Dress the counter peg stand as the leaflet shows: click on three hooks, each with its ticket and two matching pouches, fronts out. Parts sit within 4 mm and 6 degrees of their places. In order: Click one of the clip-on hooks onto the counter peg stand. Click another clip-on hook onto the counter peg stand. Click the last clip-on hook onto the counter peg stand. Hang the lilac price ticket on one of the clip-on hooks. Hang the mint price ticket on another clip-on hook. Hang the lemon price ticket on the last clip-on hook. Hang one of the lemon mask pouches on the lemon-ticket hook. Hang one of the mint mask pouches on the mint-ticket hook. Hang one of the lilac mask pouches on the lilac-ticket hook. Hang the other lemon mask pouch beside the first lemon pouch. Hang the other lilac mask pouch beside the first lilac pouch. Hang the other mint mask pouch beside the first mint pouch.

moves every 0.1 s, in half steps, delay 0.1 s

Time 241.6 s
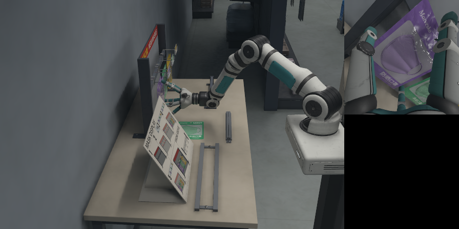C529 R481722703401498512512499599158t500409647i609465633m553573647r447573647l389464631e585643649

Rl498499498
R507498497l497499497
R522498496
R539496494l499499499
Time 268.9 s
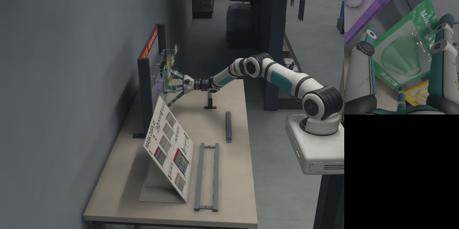C529 R485722744401499510510498599158t500409647i606465635m553573647r447573647l391465633e593668664

R507496497
R521496495i504499496
R536496494l496499496
R553496491i503499497
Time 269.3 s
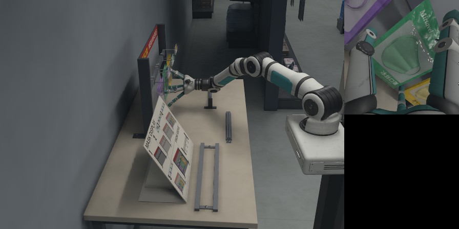C529 R489722743401499510510498599158t500410647i610465632m553573647r447573647l391464633e594665665

R569498490i502499497
R580496488
R590496488i504499496
R595498487i502499498
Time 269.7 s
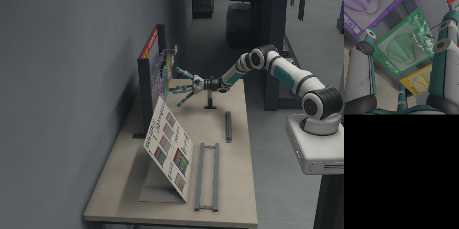C529 R503722742401499511511498599158t500410647i609465633m553573647r447573647l391465632e602655666

R595498487
R584498489i502499498
R569498490i504499496
R539498494
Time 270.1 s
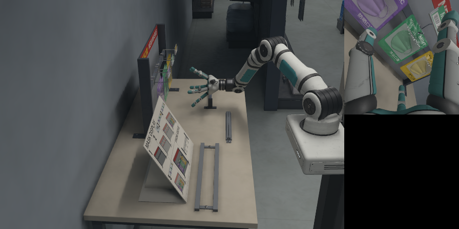C529 R524722739401499510511498599158t500410647i609465633m553573647r447573647l391465632e610648667

hold
R501496498
hold
hold
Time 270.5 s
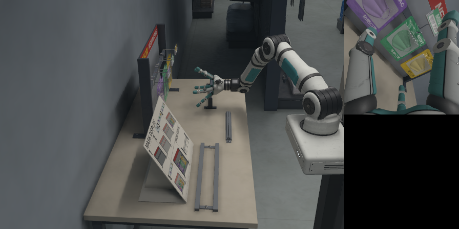C529 R525722739401499510510498599158t500410647i609465632m553573647r447573647l391465632e611648668

hold
hold
hold
hold
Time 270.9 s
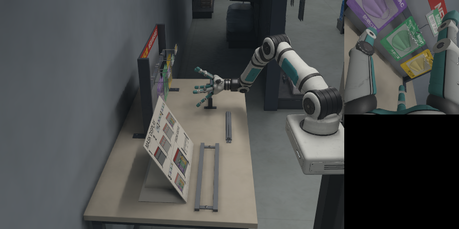C529 R525722739401499510510498599158t500410647i609465632m553573647r447573647l391465632e611648668

hold
hold
hold
hold
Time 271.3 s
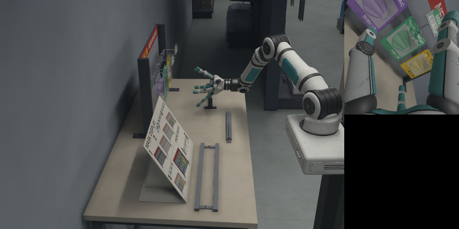C529 R525722739401499510510498599158t500410647i609465632m553573647r447573647l391465632e611648668

done
